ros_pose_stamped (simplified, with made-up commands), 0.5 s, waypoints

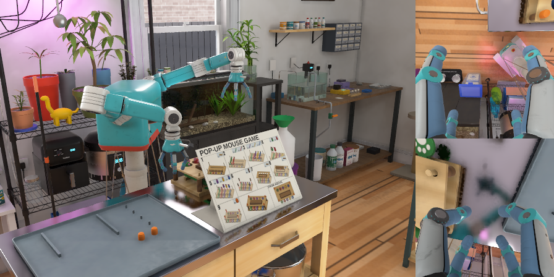R 309 -489 1047, -1 0 -100, -96 -27 0, 54, tips 0 -34 123, 34 0 124, 0 34 123, -33 0 123. L 541 94 1226, 0 0 -100, 0 -100 0, 126, tips 0 73 123, 73 0 123, 0 -73 123, -73 0 123. Base. Camera 601 -1956 1625, -10 95 -29, 100 10 -2
right_pose: {position: {x: 0.3090, y: -0.4894, z: 1.0469}, orientation: {x: -0.798, y: 0.603, z: 0.004, w: 0.000}}
right_gripper: {position: 0.0539}
right_thumb: {thumb_x: 0.0000, thumb_y: -0.0337, thumb_z: 0.1230}
right_index: {index_x: 0.0341, index_y: 0.0000, index_z: 0.1235}
right_middle: {middle_x: 0.0000, middle_y: 0.0335, middle_z: 0.1232}
right_ring: {ring_x: -0.0333, ring_y: 0.0000, ring_z: 0.1233}
left_pose: {position: {x: 0.5411, y: 0.0936, z: 1.2265}, orientation: {x: -1.000, y: 0.002, z: 0.001, w: 0.001}}
left_gripper: {position: 0.1261}
left_thumb: {thumb_x: 0.0000, thumb_y: 0.0727, thumb_z: 0.1231}
left_index: {index_x: 0.0728, index_y: 0.0000, index_z: 0.1231}
left_middle: {middle_x: 0.0000, middle_y: -0.0727, middle_z: 0.1231}
left_ring: {ring_x: -0.0728, ring_y: 0.0000, ring_z: 0.1231}
base: {forward: 0.0000, left: 0.0000, turn_left: 0.000}

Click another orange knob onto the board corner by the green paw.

right_pose: {position: {x: 0.2746, y: -0.5898, z: 1.0130}, orientation: {x: -0.745, y: 0.667, z: 0.005, w: -0.001}}
right_gripper: {position: 0.0537}
right_thumb: {thumb_x: 0.0000, thumb_y: -0.0335, thumb_z: 0.1230}
right_index: {index_x: 0.0340, index_y: 0.0000, index_z: 0.1236}
right_middle: {middle_x: 0.0000, middle_y: 0.0340, middle_z: 0.1230}
right_ring: {ring_x: -0.0341, ring_y: 0.0000, ring_z: 0.1228}
left_pose: {position: {x: 0.5419, y: 0.0937, z: 1.2258}, orientation: {x: -1.000, y: 0.002, z: 0.000, w: 0.001}}
base: {forward: -0.0003, left: -0.0001, turn_left: -0.001}
